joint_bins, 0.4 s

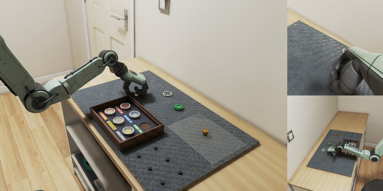R joints 5 15 96 -16 -74 24, 675 -89 9, 4 -2 -100, 87 -50 4, 3, tips 22 39 128, 24 70 130, 8 53 89, -14 48 79. Torso joints 620. Base. Camera -33 -903 674, 58 62 -52, 74 -67 1

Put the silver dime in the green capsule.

130 129 131 129 124 125 0 128 130 127 128 126 127 128 128 124 128 128 125 128 128 128 128
